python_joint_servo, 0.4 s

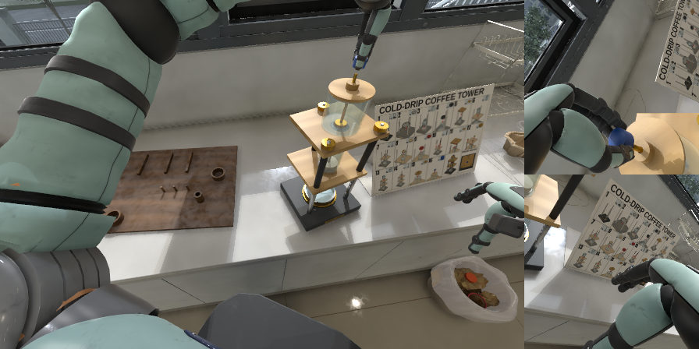R joints 64 84 -44 143 95 -99 107, 398 -227 1053, 0 0 -100, 100 0 0, 81, tips 13 -10 103, 18 89 104, 3 90 105. L joints 114 39 -66 82 113 -112 103, 548 17 1231, 0 0 -100, -100 -1 0, 14, tips 13 -23 105, 20 -50 105, 5 -50 105. Torso joints 262. Base. Head 22 45. Camera 123 29 1384, 58 27 -77, 37 -93 -4
right.servo_j([1.118, 1.473, -0.775, 2.495, 1.658, -1.735, 1.864])
right.gripper.move(0.081)
right.move_thumb(0.013, -0.010, 0.103)
right.move_index(0.018, 0.089, 0.104)
right.move_middle(0.003, 0.090, 0.105)
left.servo_j([1.984, 0.689, -1.154, 1.426, 1.966, -1.960, 1.801])
left.gripper.move(0.014)
left.move_thumb(0.013, -0.023, 0.105)
left.move_index(0.020, -0.050, 0.105)
left.move_middle(0.005, -0.050, 0.105)
torso.move(0.262)
base.move(0.000, 0.000, 0.000)
head.move(0.386, 0.781)

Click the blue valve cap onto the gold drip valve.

right.servo_j([1.119, 1.472, -0.776, 2.495, 1.658, -1.736, 1.865])
left.servo_j([1.968, 0.705, -1.150, 1.461, 1.950, -1.941, 1.815])
left.gripper.move(0.000)
left.move_thumb(0.014, -0.033, 0.102)
left.move_index(0.019, -0.045, 0.105)
left.move_middle(0.005, -0.046, 0.103)
